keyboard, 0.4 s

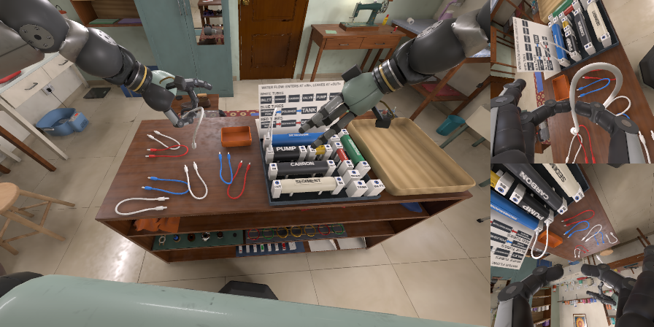R 189 294 395, -55 79 26, -50 -7 -86, 24, tips 0 -21 129, 23 102 129, 0 20 131, -23 103 129. L -142 306 441, 54 77 35, -23 53 -81, 2, tips 0 12 129, 23 -78 145, 0 -8 131, -23 -89 140. Base. Head 6 50. Camera 1474, 0 77 63, 100 0 0

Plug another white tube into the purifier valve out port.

R> x1 L> d14 r37 k8 q1 l13 x2
